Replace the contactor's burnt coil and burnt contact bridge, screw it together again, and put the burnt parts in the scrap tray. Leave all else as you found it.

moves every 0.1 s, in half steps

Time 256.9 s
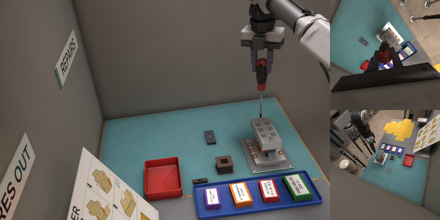C532 R558626486500600500588500452031e586587403

hold
R502502499e493510498
R502504499e488518495
R502506499e489516497
R502508499
R500508500
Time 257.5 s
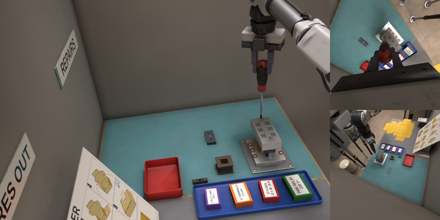C532 R558627486500600500588500452031e584590402

R500508500500508500500
R500506500500548500500
R499506498500594500500
R497506499500622500500e459560505
R497504499500628500500e478534503
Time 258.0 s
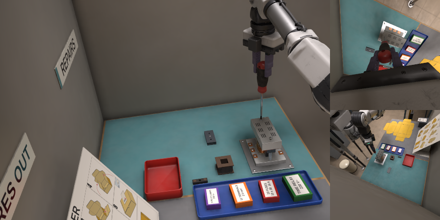C532 R558628486500600500550500413031e578598403

R500504500501628502500e496510499
R498504501501628502500e501502497
R498504501500628500500e498504501
R496504501500628500500e499504498
R498504501500628500500e502498499
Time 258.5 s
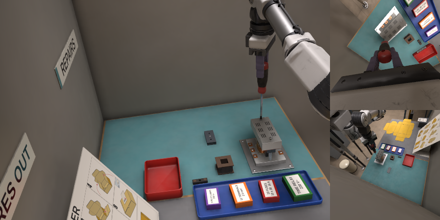C532 R558628486500600499443500418031e577600403

R498504501502626499500e505496496
R499504503502626499500e499504498
R499504503500628500500e496506501
R501504502500628500500e498502501
R501504502502628499500e501500497
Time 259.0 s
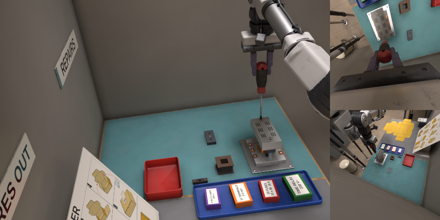C532 R557628486500600499401500515031e577599404

R501504502502628499500e501500497
R501504502500628500500e502498499
R501504504500628500500e498504501
R503504501500628500500e499504498
R503504501500628500500e503498497
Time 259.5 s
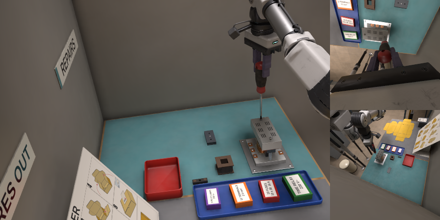C532 R558628487499600499471500596031e577599404

R503504501500628500500e499504498
R501504502500628500500e497506499
R500504500499620498500e501500497
R500504500499578498500
R502504499500532500500e503500497
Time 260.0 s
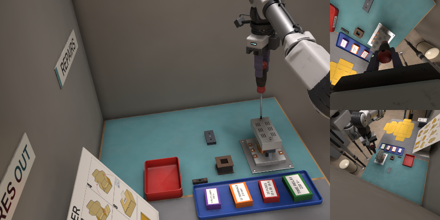C532 R558628487500600500564501577031e577599404

hold
R500504500
R500502500
R500496500
R500492500499492498500
R500492500501450497500e520468498
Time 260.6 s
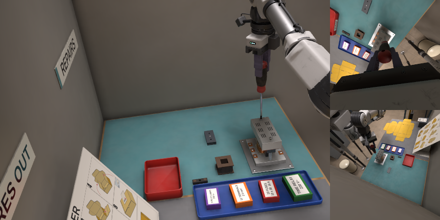C532 R558627487500600500565500576031e577599404

R498496501500404500500e540442493
R498498501500378500500e540444493
R498498501500374500500e522470497
R498500501500374500500e508492498
R499500498500374500500e502500499
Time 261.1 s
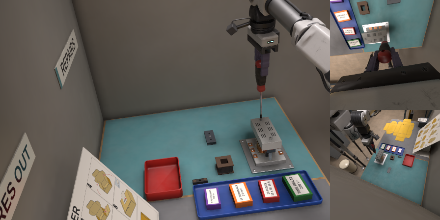C532 R558627487500600500472500596031e584589403

R499500498500374500500e499504498
R499498498499374498500e496506499
R499500498499372498500e502498499
R499500498500372500500e506494498
R501500497500372500500e504496499
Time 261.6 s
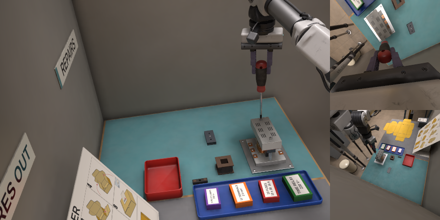C532 R557627486500600500401500517031e584589403

R502498499500374500500e499500498
R500500500499374498500e497504499
R500500500501374497500e497506499
R502500499502372499500e504498499
R502498499500372500500e506494498
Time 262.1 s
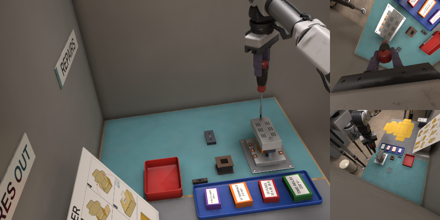C532 R558627486500600500442500418031e584589402

R502500499499374498500e504494501
R500500500499374498500e502498499
R500500500500372500500e500500500
R503498501500372500500e496506499
R503500501502374499500e496506499
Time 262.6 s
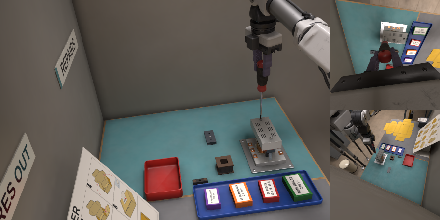C532 R558627486500600500549500413031e585589402

R501502502502382499500e506492500
R500508500500422500500e506494498
R500514500500476500500e491514499
R500514500500536500500
R498512501500580500500
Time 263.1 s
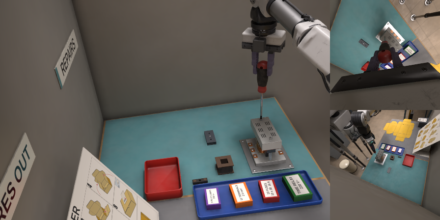C532 R558628486500600500582500443031e583591402

R497510499500604500500
R497510499500610500500e477540501
R497510499500610500500e489522499
R498510501500608500500e497508499
R498510501500610500500e501502497
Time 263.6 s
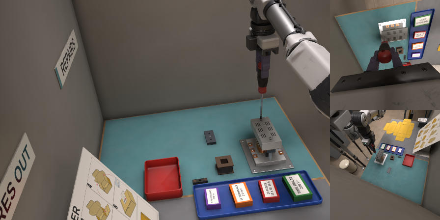C532 R558628486500600500505500400031e577599403

R498510501500602500500e496512499
R498510501502568499500e491520499
hold
hold
hold
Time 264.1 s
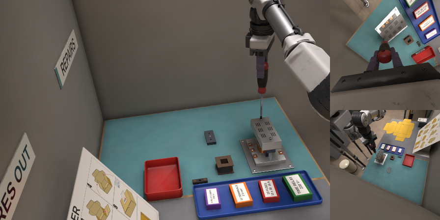C532 R558628486500600500458500409031e577600403

R498508501500534500500e509490495
R498510501500566500500e505496496
R498510501502580499500e503500497
R498510501502582499500e497510499
R498510501502584499500e501504497
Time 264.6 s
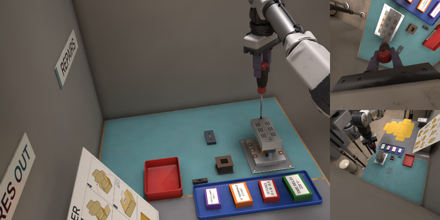C532 R558628486500600500420500440031e577599403

R499510503500584500500e496508499
R499510503500584500500e499502498
R499510503502582499500e494512500
R500510500502564499500e499510496
R501510502502546499500e503500497
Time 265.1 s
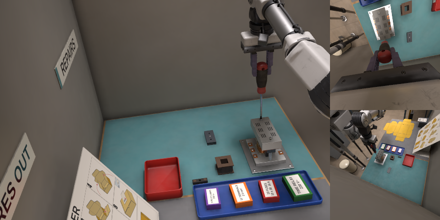C532 R557628486500600499400500500031e577599403

R501510502502536499500e505498496
R501510502500532500500
R500510500502532499500
R498510501502532499500
R498510501502534499500e497508499
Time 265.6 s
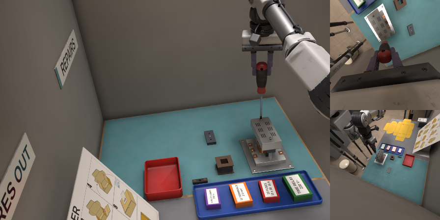C532 R558628486500600500403500524031e577600403

R500500500500498500500e502498499
R500500500
hold
hold
hold
R500492500
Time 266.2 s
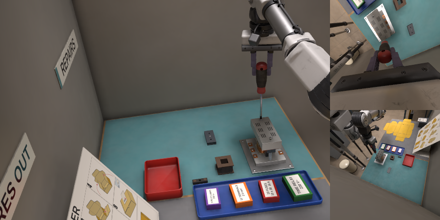C532 R558628486500600500403500523031e577600403

R499484498500496500500
R500486494500476500500
R501494485500450500500
R501498477500426500500e543462478
R502498472500410500500e557454473
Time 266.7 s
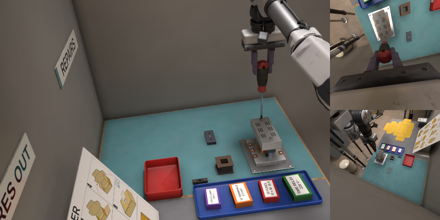C532 R558626483500600500400500492031e582595401

R503498470500400500500e555458476
R503498470500398500500e539482477
R500498468499396498500e527498479
R501500470501396497500e527500479
R503500470502398499500e525504479
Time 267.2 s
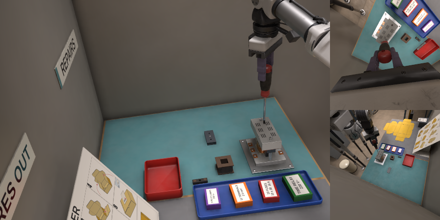C532 R558626476500600500445500417031e592590395

R505498469500398500500e534492481
R503498470500396500500e528498483
R503498472499396498500e529494484
R503500472500398500500e526500483
R503500470500398500500e527500485
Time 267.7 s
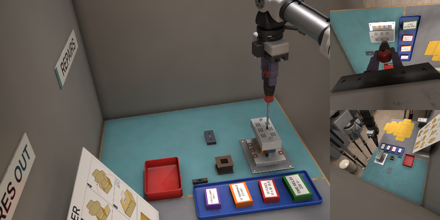C532 R559625468500600500532500405031e600589390

R502498472500398500500e529496486
R502498472499398498500e523502486
R502498474499408498500e521502487
R501500479500422500500e512512486
R501500485500440500500e511506490
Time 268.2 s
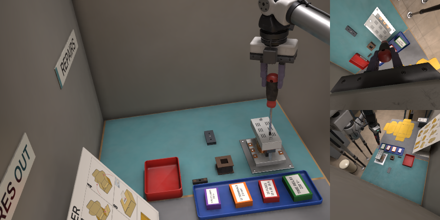C532 R559625461500600500592500460031e605590387

R501500489500460500500
R500500494500478500500
hold
hold
hold
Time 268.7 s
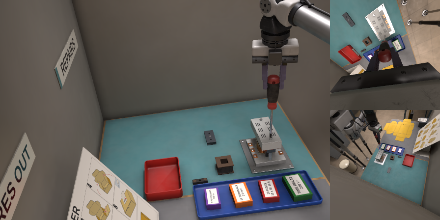C532 R560625460500600500598500478031e607589386

R501500504
R503500503
R503502503
R502506499
R500508500
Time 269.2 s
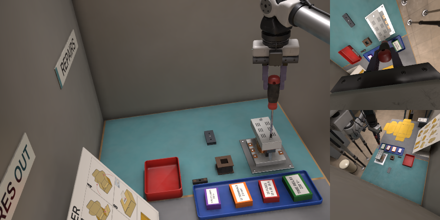C532 R560626460500600500598500478031e607589386

R500508500500508500500
R500506500500550500500
R499506498500596500500
R497506497500622500500e456560493
R495506497500626500500e476534497
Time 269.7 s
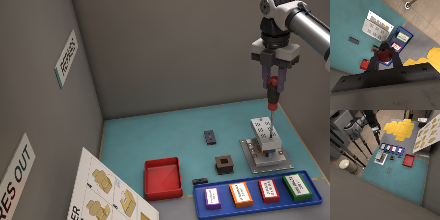C532 R560626460500600500564500423031e600598385

R496506499500628500500e491514499
R496506501501628502500e497506499
R496506501501628502500e500502500
R496506501501628502500e502500499
R497506503501628502500e502500499
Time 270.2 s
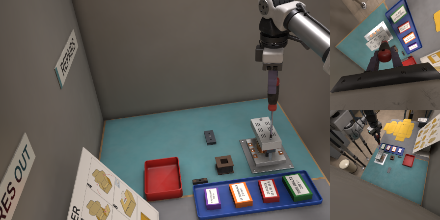C532 R559626460500600500458500409031e599599385

R499506503501628502500e502500499
R499506503501630502500e500502500
R499506503501630502500e497506499
R499506504500628500500e497504499
R499506504500628500500e498502501
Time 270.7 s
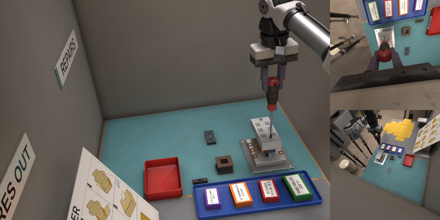C532 R559627461500600499400500498031e599599386

R499506504502628499500e502500499
R501506502502628499500e503502497
R503506501502628499500e503502497
R503506501502628499500e503502497
R503506501500628500500e501502497
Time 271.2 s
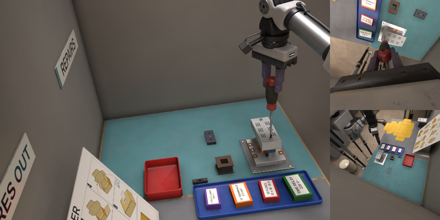C532 R559627461500600500455500589031e599598386

R503506501500630500500e493514498
R503506501500630500500e493514498
R502506499500620500500e501504497
R500506500502578499500e508496498
R500506500502532499500
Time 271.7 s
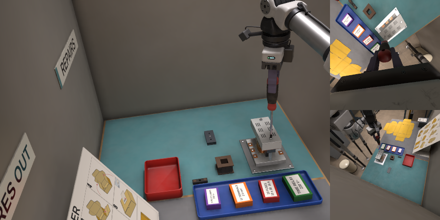C532 R560627461500600500542500591031e599599386

hold
hold
R500498500
R500494500502492499500
R498492501502452499500e524466503
R499494503499406498500e545436509
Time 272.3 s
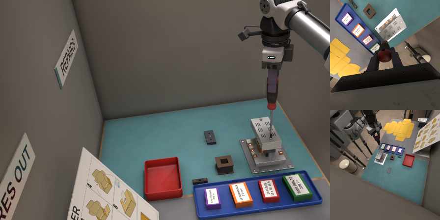C532 R560626461500600501531499595031e601596386

R498498501499378498500e540444508
R498500501500374500500e520476504
R496500499500374500500e506494500
R497500499500374500500e496506499
R499498498500374500500e496506499
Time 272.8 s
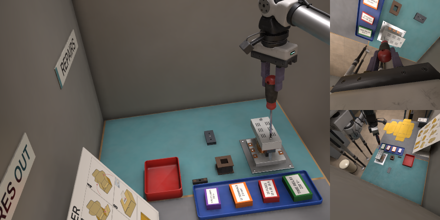C532 R559626461500600500430500571031e606589387

R499500498500374500500e500500500
R497500499499372498500e504494501
R499500498501372497500e504496501
R499500498502374499500e504500499
R499498498500374500500e501500497
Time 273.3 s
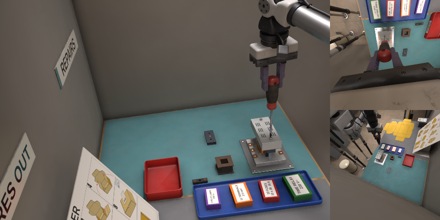C532 R559626460500600500405500468031e607589387

R501500497499372498500e499500498
R501500497499372498500e502500499
R501500497500374500500e506498498
R502498499500374500500e506496500
R504498499502374499500e506494500
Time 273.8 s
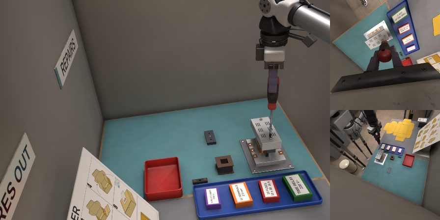C532 R559625460500600500488500401031e607588387

R504500499501372497500e506496500
R503500501500372500500e499502498
R503500501500372500500e496506499
R503500501500374500500e497502499
R503502501501382497500e496504499
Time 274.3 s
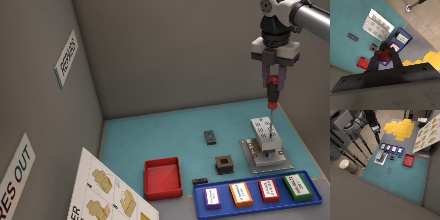C532 R560626460500600500578500437031e608588387

R501506502502424499500e495510497
R500512500500476500500
R499510498500544500500
R497506499500596500500e465548490
R496506499500622500500
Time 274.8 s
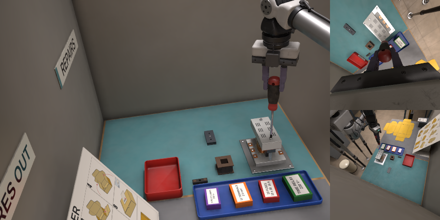C532 R560627460500600500585500448031e603594385

R497506499500628500500e468542498
R497506499501628502500e487522498
R498506501501628502500e499506498
R496506501500630500500e500500500
R494506502500630500500e498502501
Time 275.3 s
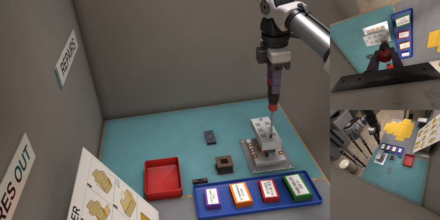C532 R559627460500600500491500400031e599599385

R496506501500630500500e497506499
R499506503501630502500e497506499
R499506503501630502500e499504498
R499506503500628500500e502498499
R499506504500628500500e502498499
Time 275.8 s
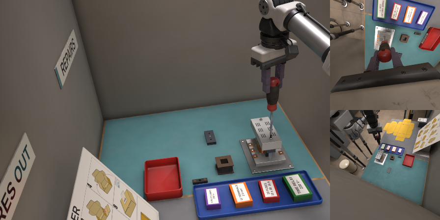C532 R559627460500600500406500465031e599599386

R499506504500630500500e502498499
R501506504502630499500e502500499
R501506502502630499500e501504497
R501506502502630499500e499506498
R503506501500630500500e497506499
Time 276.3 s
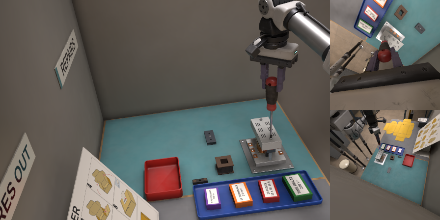C532 R559627461500600500428500570031e599599386

R503506501500628500500e501504497
R503506501500628500500e503500497
R502506499502630499500e501508496
R502506499500622500500e492516496
R500506500500580500500
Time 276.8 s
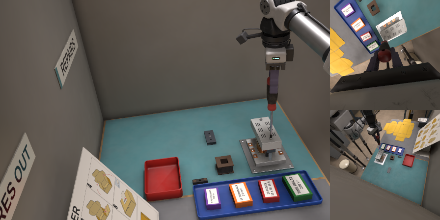C532 R560627461499600500530500595031e598600385

hold
R500506500502508499500
R500506500
hold
hold
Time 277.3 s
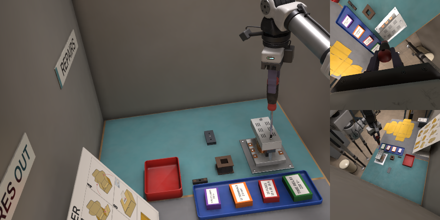C532 R560627461499600500543500590031e597601385

R498498501
R498492501501492497500e507486502
R498492501502450499500e528460503
R501494502500404500500e547438504
R500498500500380500500
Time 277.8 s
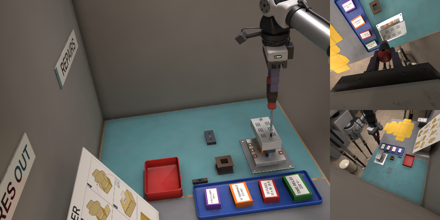C532 R560626461500600500511500599031e602595386

R498500501500374500500e534454508
R496500499500374500500e516480503
R497500499500374500500e501496502
R497500499502374499500e496506499
R497500499501374497500e496506499
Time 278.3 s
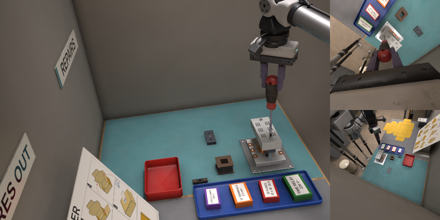C532 R559626461500600500410499544031e606589387

R499500498499372498500e496504499
R499500498499372498500e500500500
R499498498500374500500e504498499
R499498498500374500500e506496500
R501498497500374500500e506494500
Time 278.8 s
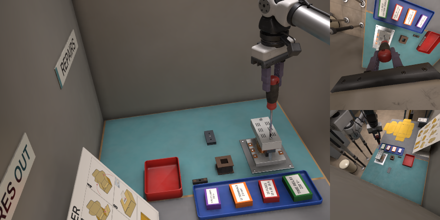C532 R559626460500600500421500438031e607589387

R501500497502372499500e506498498
R501500497501372497500e504498499
R502500499501374497500e502500499
R502500499499374498500e500500500
R504500501500372500500e502500499
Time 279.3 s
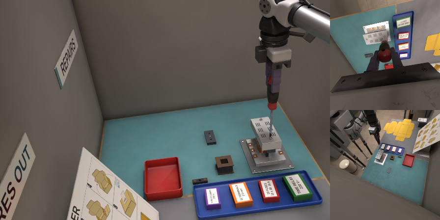C532 R559626460500600500522500402031e608588387

R504500501500372500500e504496501
R503500501500374500500e497504499
R503500501501374497500e496504499
R501500502502382499500e504496501
R500506500500422500500
